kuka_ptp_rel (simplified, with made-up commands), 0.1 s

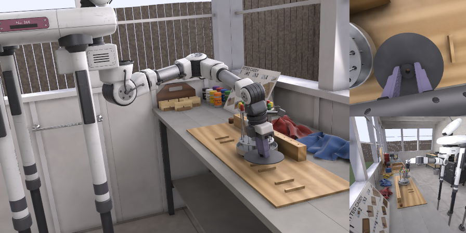R joints -19 99 101 105 94 77 -86, 692 -264 920, 17 0 -99, -1 -100 0, 27. Torso joints 684. Base. Camera 111 -1238 1376, 25 93 -26, 96 -28 -8

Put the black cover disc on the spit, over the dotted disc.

PTP_REL {A1 -0.38, A2 1.78, A3 -2.26, A4 -0.20, A5 -2.38, A6 1.65, A7 0.78}
GRIP(17.6)
